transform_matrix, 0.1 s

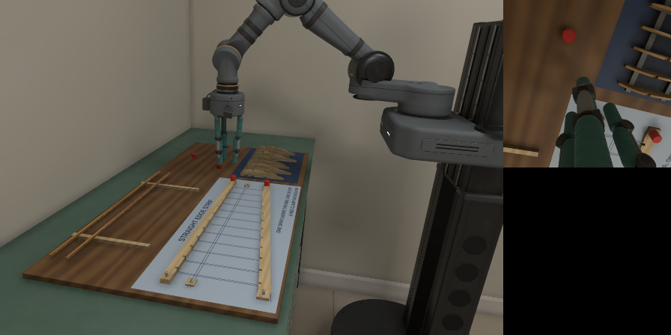R 605 47 872, 0 0 -100, -50 -86 0, 38. Base. Camera 332 1069 1224, 17 -92 -34, -98 -20 4
matrix: 0.865 -0.502 -0.002 0.605 -0.502 -0.865 -0.002 0.047 -0.001 0.003 -1.000 0.872; gripper: 0.038
base: 0.000 0.000 0.000

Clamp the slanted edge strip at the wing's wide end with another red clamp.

matrix: 0.865 -0.502 0.001 0.631 -0.502 -0.865 -0.002 0.007 0.002 0.002 -1.000 0.870
